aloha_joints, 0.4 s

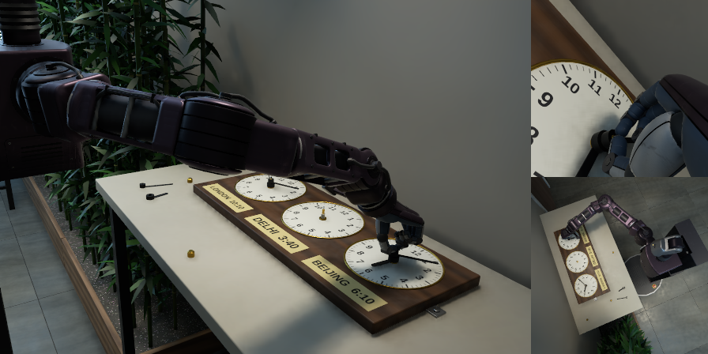R joints 98 72 -119 81 71 -33 25, 542 -462 41, 4 -15 -99, 100 -5 5, 0, tips 15 33 88, 16 46 89, 5 36 60, -8 34 53, -18 33 49. Torso joints 640. Base. Camera -82 -966 474, 52 77 -36, 84 -55 3
[1.706, 1.250, -2.076, 1.414, 1.235, -0.577, 0.430, 0.00, 0.015, 0.033, 0.088, 0.016, 0.046, 0.089, 0.005, 0.036, 0.060, -0.008, 0.034, 0.053, -0.018, 0.033, 0.049, 0.640, 0.000, 0.000, 0.000]

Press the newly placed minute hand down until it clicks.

[1.696, 1.245, -2.081, 1.407, 1.236, -0.570, 0.430, 0.00, 0.015, 0.032, 0.089, 0.016, 0.046, 0.090, 0.005, 0.036, 0.058, -0.008, 0.035, 0.051, -0.017, 0.033, 0.047, 0.640, 0.000, 0.000, 0.000]
